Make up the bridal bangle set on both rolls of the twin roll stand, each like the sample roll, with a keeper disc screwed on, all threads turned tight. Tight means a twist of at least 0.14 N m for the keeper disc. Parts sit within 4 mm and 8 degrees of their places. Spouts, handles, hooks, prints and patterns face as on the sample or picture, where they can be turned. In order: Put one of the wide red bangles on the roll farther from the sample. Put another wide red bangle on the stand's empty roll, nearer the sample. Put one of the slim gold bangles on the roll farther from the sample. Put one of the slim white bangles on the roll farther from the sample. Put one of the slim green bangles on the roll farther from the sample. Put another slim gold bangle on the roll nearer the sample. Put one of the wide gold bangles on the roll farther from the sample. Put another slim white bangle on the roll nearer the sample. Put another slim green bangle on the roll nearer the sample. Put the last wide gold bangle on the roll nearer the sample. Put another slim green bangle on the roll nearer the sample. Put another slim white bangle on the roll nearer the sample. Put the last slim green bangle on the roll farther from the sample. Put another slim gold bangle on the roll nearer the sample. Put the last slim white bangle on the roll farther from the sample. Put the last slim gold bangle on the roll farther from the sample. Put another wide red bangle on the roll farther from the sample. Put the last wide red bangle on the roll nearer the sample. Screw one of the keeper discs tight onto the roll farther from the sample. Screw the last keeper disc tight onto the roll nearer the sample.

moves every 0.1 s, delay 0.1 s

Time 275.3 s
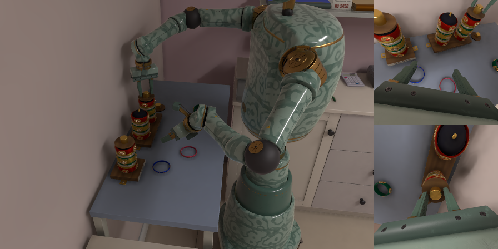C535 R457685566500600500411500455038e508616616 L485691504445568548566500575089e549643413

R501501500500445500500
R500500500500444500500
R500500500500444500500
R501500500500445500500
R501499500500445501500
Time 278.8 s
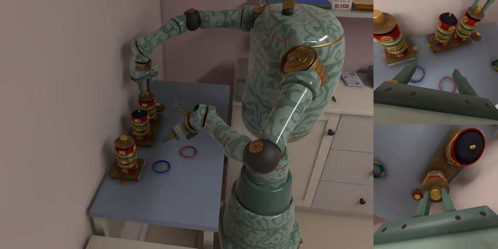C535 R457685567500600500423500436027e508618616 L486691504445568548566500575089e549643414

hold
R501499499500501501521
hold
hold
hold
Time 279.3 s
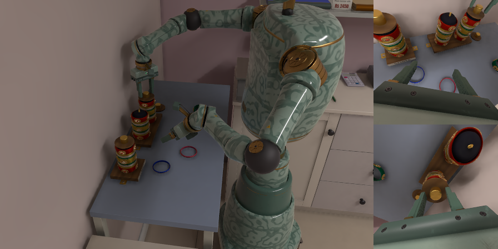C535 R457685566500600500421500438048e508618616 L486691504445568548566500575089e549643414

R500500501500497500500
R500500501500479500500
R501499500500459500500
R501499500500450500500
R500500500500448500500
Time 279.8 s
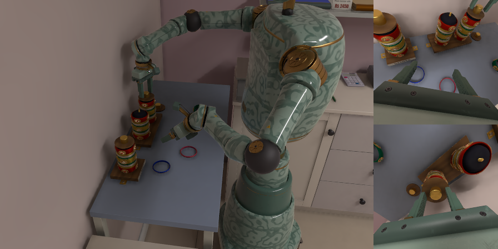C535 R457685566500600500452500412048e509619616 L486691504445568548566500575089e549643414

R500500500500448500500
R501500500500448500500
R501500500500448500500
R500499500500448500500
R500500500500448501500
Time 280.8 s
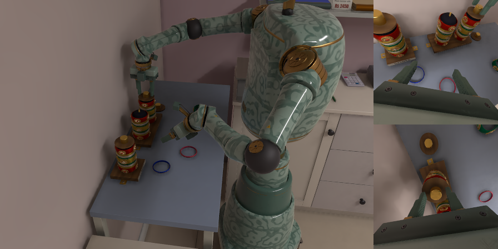C535 R457685566500600500598500480048e510628615 L486691504445568548566500575089e549643414

hold
hold
R500499500
hold
R500495501
R501489501
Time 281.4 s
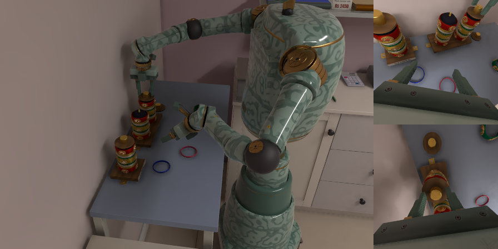C535 R457685566500600500599500484048e510629615 L485691504445568548566500575089e549643414

R503485507500499501500
R506487518500497501500e504491520
R508497526500493500500
R508510529500488500500
R508520528500484500500
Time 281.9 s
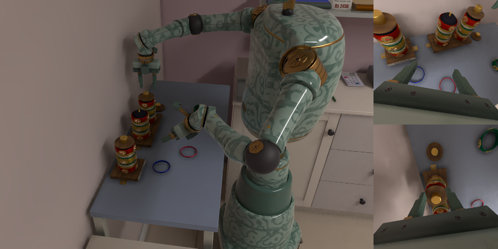C535 R460681575499600500600501491048e512626623 L486691504445568548566500575089e549643413

R508522525500483499500
R507522522500483500500
R506522520500483500500
R505522518500483500500
R505522517500483500500
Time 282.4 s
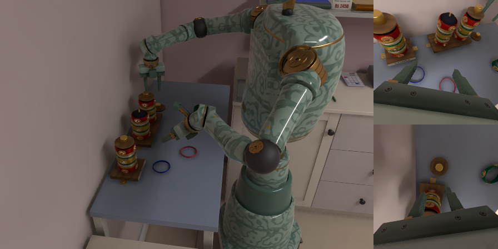C535 R463693587500600500597500523048e519633632 L486691504445568548566500575089e549643413

R505524517500483500500
R505526517500483500500
R505527514500484500500
R504525512500487501500
R503520509500491501500
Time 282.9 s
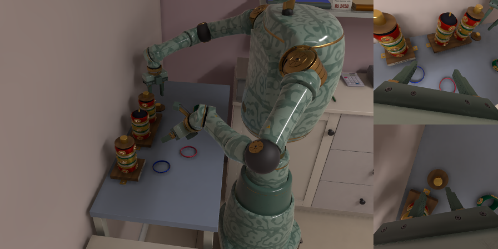C535 R466707595500600499586500552048e524640636 L486691504445568548566500575089e549643413

R502514506500494500500
R501509503501496500500
R501504501
hold
hold
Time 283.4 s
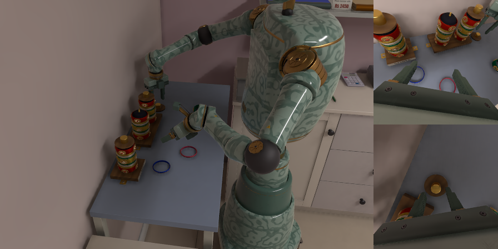C535 R466713597500600500581500559048e526643636 L485691504445568548566500575089e549643413

hold
R500500500
R500503500
R500509501
R500513501
R500515500
R500514500
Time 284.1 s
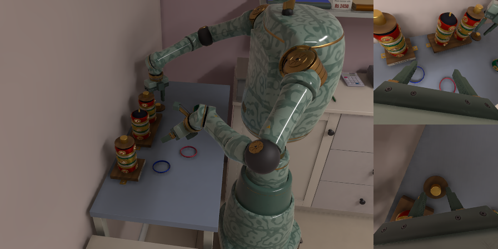C535 R466716598500600500581500559048e526645636 L486691504445568548566500575089e549643413

R500510500
R500506500
R501503500
R501501500
hold
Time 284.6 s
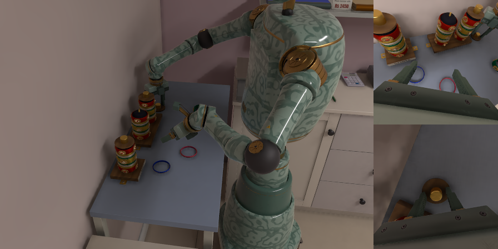C535 R466721598500600500581500559048e526647634 L486691504445568548566500575089e549643413

R500500500500500500474
hold
hold
hold
R501498500
R505493500500500500493
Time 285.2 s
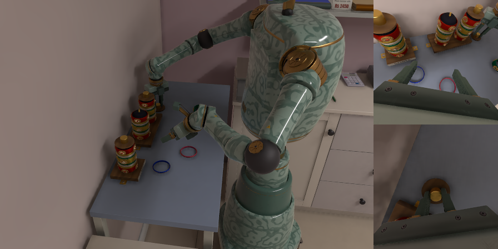C535 R466721598500600500581500559027e526647634 L485691504445568548566500575089e549643413

R510487499
R520483497
R529480494499501500500
R534478486499502500500
R534476476500502499500
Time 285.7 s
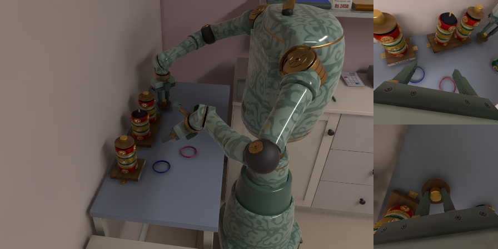C535 R476713596499600500582501558027e530644641 L485691504445568548566500575089e549643413

R523474464500502499500
R511473455500503499500
R502474450500503499500
R497476450500503499500
R494476450500503500500
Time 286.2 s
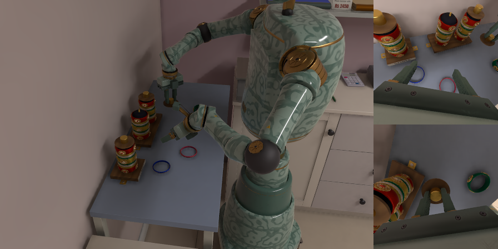C535 R483700574500600500584500554027e524640637 L485691504445568548566500575089e549643413

R493477451500503500500
R491477451499503500500
R488477451499503500500
R485478452499503501500
R481479454500503501500
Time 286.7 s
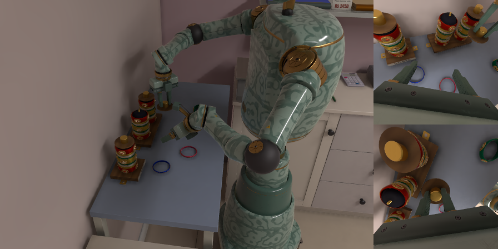C535 R478688548500600500587500549027e511634615 L485691504445568548566500575089e549643414

R475480457500503501500
R469482461499503500500
R468488474
R470494486500501501500
R476498495
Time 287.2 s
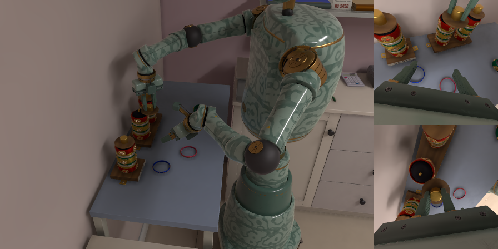C535 R463679529501600500590499544027e507627588 L485691503445568548566500575089e549643414

R484500500
R491500502
hold
hold
hold
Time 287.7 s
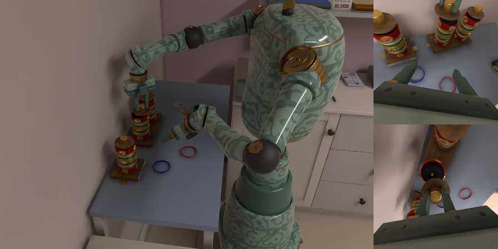C535 R456679528500600500590500544027e507625580 L485691504445568548566500575089e549643413

hold
hold
R501500501
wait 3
R498499505
R495499511
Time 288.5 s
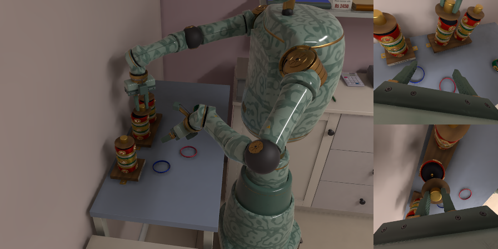C535 R456679528500600500590500544027e507625580 L485691504445568548566500575089e549643413

R492500517
R490502520
R492505516
R495508509
R498509504
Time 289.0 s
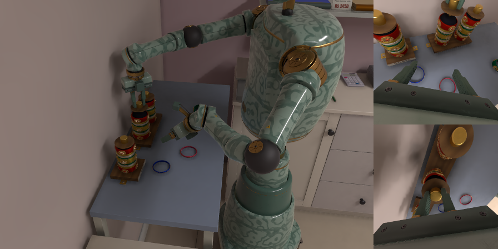C535 R452681537500600500590500544027e507626584 L485691504445568548566500575089e549643413

R500507501
R501505500
R500504500
R500504500
R501503500
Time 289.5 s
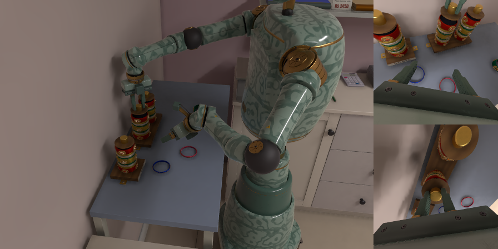C535 R452684537500600500590500544027e507627584 L486691504445568548566500575089e549643413

R501502500
hold
hold
R501500500500508500500
R501500500500518500500
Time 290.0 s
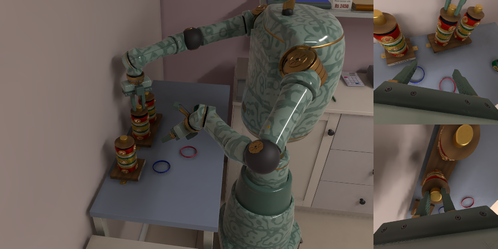C535 R452685537500600500590500543027e507628584 L485691504445568548566500575089e549643413

R501500500500532500500
R501500500500545500500
R501500500499551500500
R501500500499552499500
R500500500500552499500e499493499
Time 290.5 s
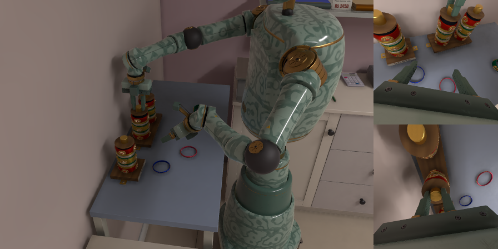C535 R452685537499600500596501472027e507627585 L485691504445568548566500575089e549643413

R500500500500552499500
R500499500500552500500
R500499500500552500500
R500499500500552500500
R500499500500552500500
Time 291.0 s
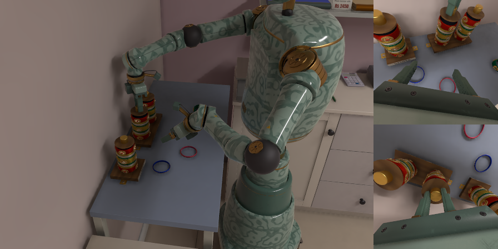C535 R452685537500600500531500405027e507625585 L486691504445568548566500575089e549643413

R500499500500552500500
R499499500500552500500
R499499500500552500500
R500499500500552500500e499492500
R500499501500552500500
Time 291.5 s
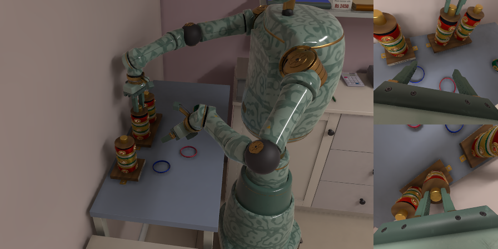C535 R452685537500600500439500421027e506623584 L486691504445568548566500575089e549643413

R500499501500552500500
R500499501500552500500
R500499501500545500511
R500499501500507500500
R501499500500467500500
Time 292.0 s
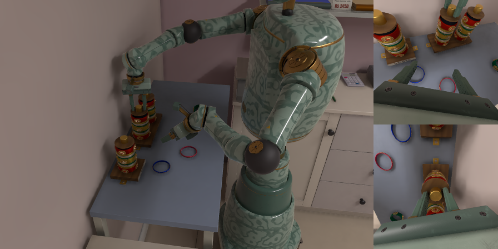C535 R452685537500600500400500494038e506620585 L486691504445568548566500575089e549643413

R501500500500448500500
R501500500500445501500
R500499500500445501500e500502500
R500500500500445500500
R501500500500445500500
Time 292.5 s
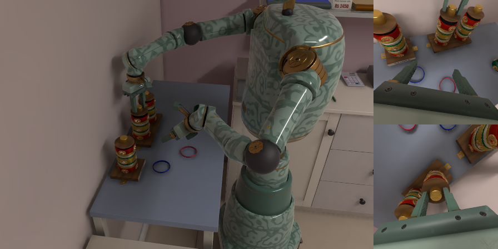C535 R452685537500600500439499421038e506623585 L485691504445568548566500575089e549643413

R501500500500444500500
R500499501500444501500
R501500500500445501500
R501500500500445501500
R500499500500444501500
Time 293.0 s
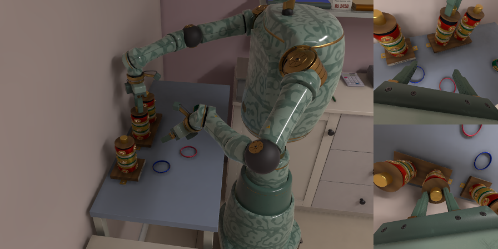C535 R452685537500600499545499411038e507625585 L486691504445568548566500575089e549643414

R500499500501444500500e501500497
R501500500501445500500
R501500500500445501500
R500500501500452501484
R500499501500490500500
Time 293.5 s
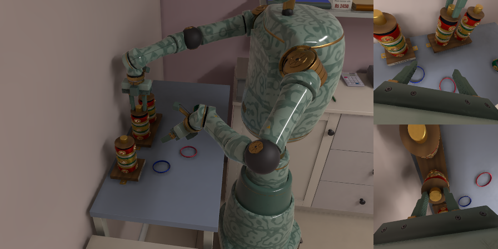C535 R452685537500600500600500493038e507627584 L486691504445568548566500575089e549643413

R501499500500532500500
R501499500500552500500
R500499500500555499492
R500499500500556499500e499493499
R500499500500556500500
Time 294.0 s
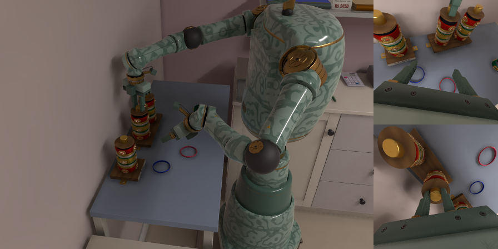C535 R452685537500600500575500434027e507627584 L486691504445568548566500575089e549643413

R500499500500555500500
R500499500500555500500
R500499500500556500500
R500499500500556500500
R500499500500555500500e500493501
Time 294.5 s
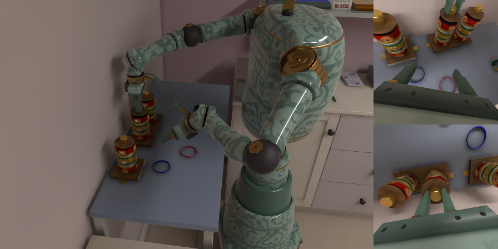C535 R452686537500600500481500402027e506624584 L486691504445568548566500575089e549643413

R500499500500555500500
R500499500500555500500
R500499501500555500500
R500499501500555500500
R500498501500552500500
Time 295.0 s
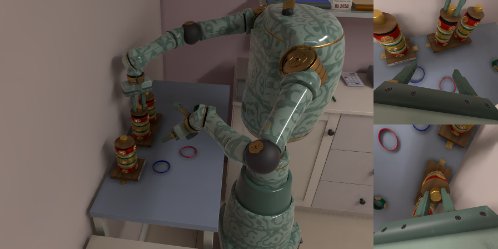C535 R452686537500600500406500465027e506622585 L486691504445568548566500575089e549643413

R500498501500532500500
R500498501500512500500
hold
hold
R501498501500477500511e499498500
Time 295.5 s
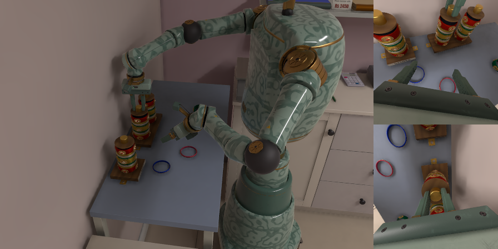C535 R452686537500600500400500504027e506621585 L485691504445568548566500575089e549643413

R501498501500454500500
R501499501500444500500
R501500500500444501500
R500500500500445501500
R500500500500445500500
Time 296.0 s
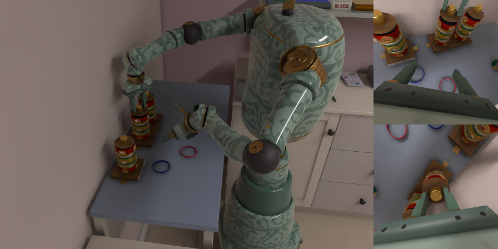C535 R452685537500600499431499427038e506622585 L485691504445568548566500575089e549643414

R501500500501445500500
R501499500500444501500
R501500500500444501500
R500500500500445500500e501501498
R500500500500445500500
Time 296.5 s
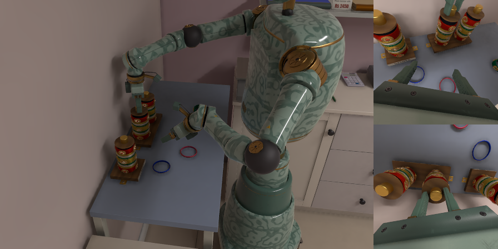C535 R452686537500600499527500404038e507625585 L486691504445568548566500575089e549643413

R500499500500445501500
R501500500500445501500
R501499500500445501500
R501500500500444500500
R500500500501452500484
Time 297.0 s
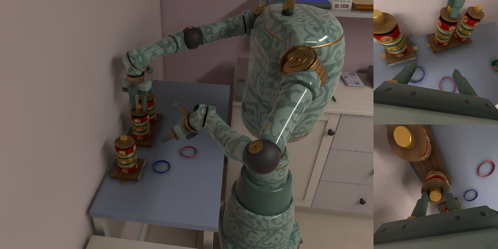C535 R452685537500600499596500473038e507627585 L486691504445568548566500575089e549643413

R500500500500490500500
R501499501500531500500e499495503
R501499501500552500500
R501499501500556500492
R501499500500556500500
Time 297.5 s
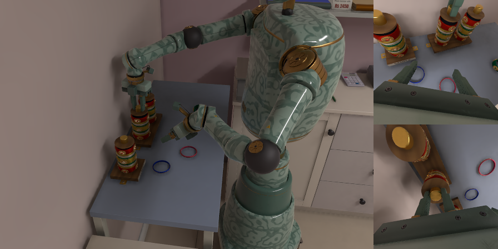C535 R452685537500600499587500451027e507626584 L485691504445568548566500575089e549643414

R501499500500556499500
R501499500500555499500
R501499500500555499500
R501499500500555500500e498493502
R501499500500555500500
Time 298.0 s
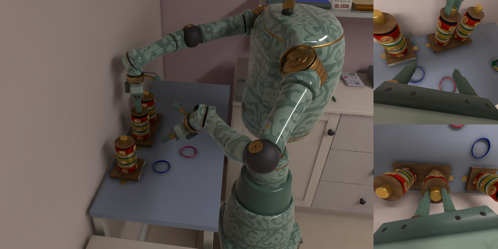C535 R452686537500600500502500400027e507625584 L485691504445568548566500575089e549643414

R501499500500555500500
R501499500500555499500
R501499500500555499500
R501499500500556500500
R501498500500555500500
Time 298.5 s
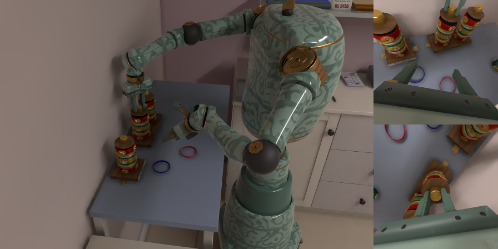C535 R452686537500600500416500446027e506622584 L485691504445568548566500575089e549643413

R501498500500548500511
R501498500500509500500
R501498500500469500500e500499499
R501500500500449500500
R500500500500445500500
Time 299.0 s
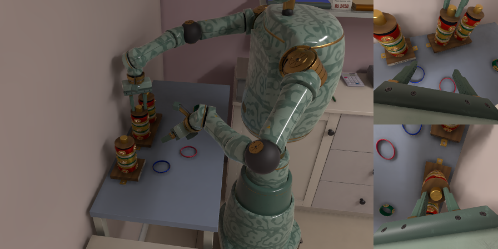C535 R452685537500600500408500462038e506621585 L486691504445568548566500575089e549643413

R500501501500444500500
R500500501500444501500
R501500501500445501500
R501499500500445500500
R500499500500445500500
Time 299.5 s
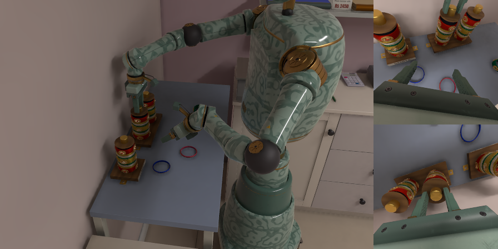C535 R452685537500600500486500401038e506624585 L486691504445568548566500575089e549643413

R500500500500444500500
R501500500500444501500e499501500
R501500500500445501500
R500499501500445501500
R500499500500445500500
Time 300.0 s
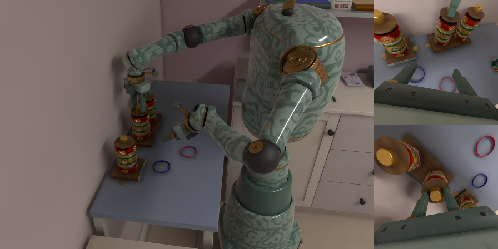C535 R452685537500600500577500437038e507626585 L486691504445568548566500575089e549643413

R501500500500445500500
R501500500500445501500
R500499500500445501500
R500500501501448501500
R501500500500467500500
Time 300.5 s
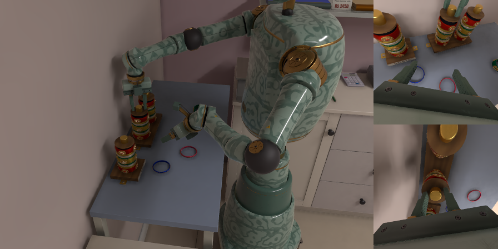C535 R452685537500600499594500533038e507628584 L486691504445568548566500575089e549643413

R500500500500488500500
R500499500
hold
R501499500500504500484
R500499500500523500500
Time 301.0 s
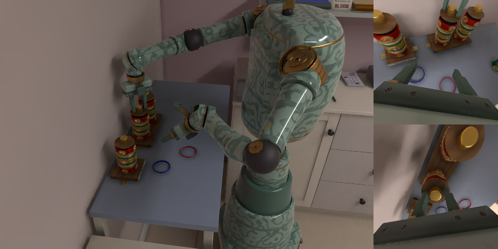C535 R452685537500600500586500551037e508629584 L486691504445568548566500575089e549643413

R500499500500544500500e499494501
R501499500500554500500
R501499501500555499492
R501499500500555499500
R501499500500556500500
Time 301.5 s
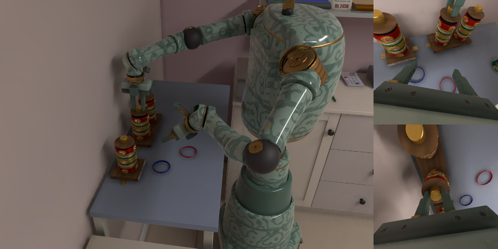C535 R452685537500600500598500480027e507627584 L485691504445568548566500575089e549643414

R501499500500556500500
R501499500500555499500
R501499500500555499500e499493500
R501499500499555500500
R501499500499556500500
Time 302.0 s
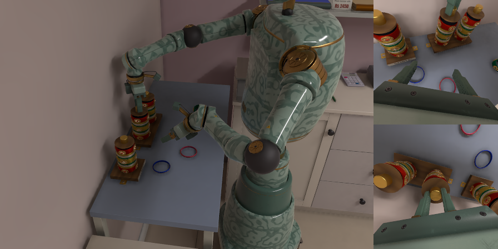C535 R452685537500600500533500406027e507625584 L485691504445568548566500575089e549643414

R501499500500556499500
R501499500500555499500
R501499500500555500500
R501499500500555500500
R501499500500555500500e499492500
